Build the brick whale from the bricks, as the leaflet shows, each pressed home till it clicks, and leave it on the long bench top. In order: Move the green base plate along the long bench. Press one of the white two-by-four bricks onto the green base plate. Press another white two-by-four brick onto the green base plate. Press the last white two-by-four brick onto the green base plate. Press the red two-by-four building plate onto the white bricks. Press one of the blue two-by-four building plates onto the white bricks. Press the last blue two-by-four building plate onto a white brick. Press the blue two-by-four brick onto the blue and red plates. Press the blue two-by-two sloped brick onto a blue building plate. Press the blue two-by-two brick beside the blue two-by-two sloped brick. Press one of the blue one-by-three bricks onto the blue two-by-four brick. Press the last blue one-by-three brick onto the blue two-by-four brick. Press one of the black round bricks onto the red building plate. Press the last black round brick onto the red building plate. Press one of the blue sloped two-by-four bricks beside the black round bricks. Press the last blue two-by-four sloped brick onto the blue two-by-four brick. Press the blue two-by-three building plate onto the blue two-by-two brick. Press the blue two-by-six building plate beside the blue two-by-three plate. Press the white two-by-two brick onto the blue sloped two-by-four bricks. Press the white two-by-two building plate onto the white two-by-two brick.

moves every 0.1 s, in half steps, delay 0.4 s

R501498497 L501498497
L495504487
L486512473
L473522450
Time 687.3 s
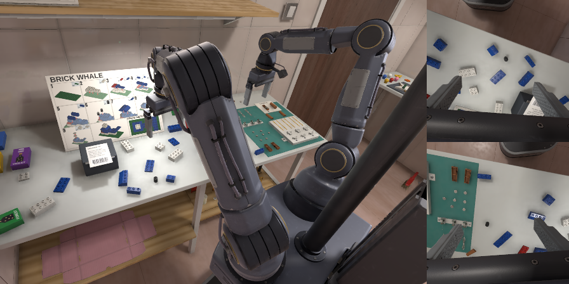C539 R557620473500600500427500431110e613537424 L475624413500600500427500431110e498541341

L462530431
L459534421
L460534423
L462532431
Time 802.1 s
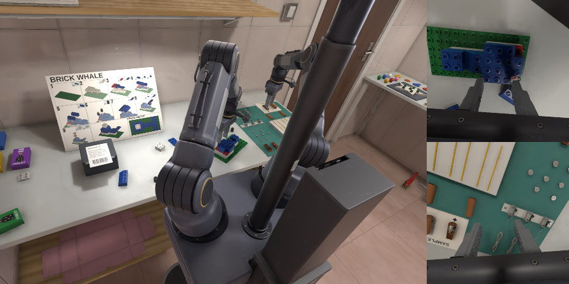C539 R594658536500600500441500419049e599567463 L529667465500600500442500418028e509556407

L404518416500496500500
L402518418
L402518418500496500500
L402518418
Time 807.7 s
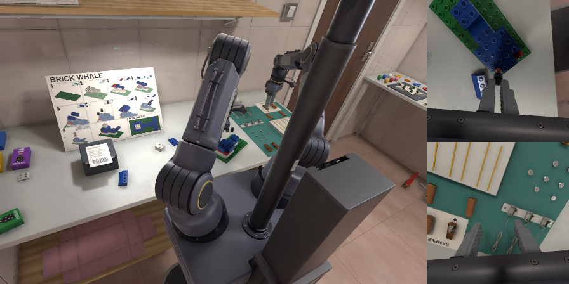C539 R594658535500600500441500419049e599567463 L525666459500600500516500401008e515553402

hold
L499504498
L500512500
L500516500
L499518498
L499516498
L501512497
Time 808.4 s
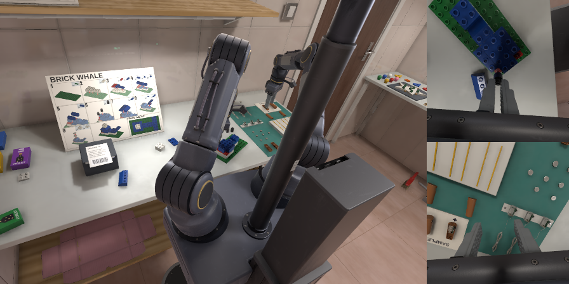C539 R594658535500600500441500419049e599567463 L525667459500600500515500401008e516554403

L501506497
hold
L499500498
hold
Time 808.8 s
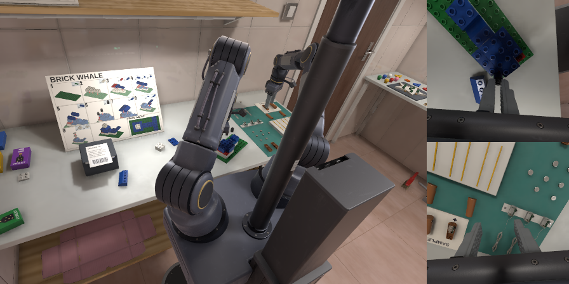C539 R594658536500600500441500419049e599567463 L525670459500600500516500401008e516556405

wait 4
L499502496
L499506496
L499506498
L499506498
L499506498
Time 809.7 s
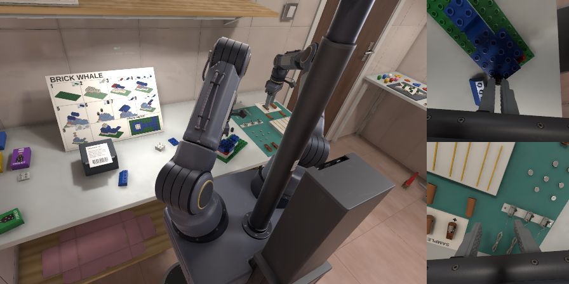C539 R594658536500600500441500419049e599567463 L525671459500600500515500401008e517556405

L499508496
L499510496
L499510496
hold
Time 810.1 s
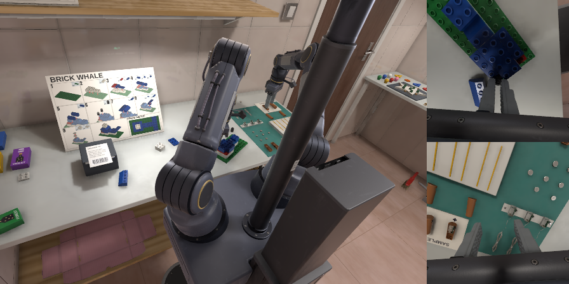C539 R594658535500600500441500419049e599567463 L525672459500600500515500401008e517557406

hold
R482506485500504500464 L499504496500500500510
R459514470500510500500 L499498496
R432522452499516498500 L499496496
R414526439501522497500
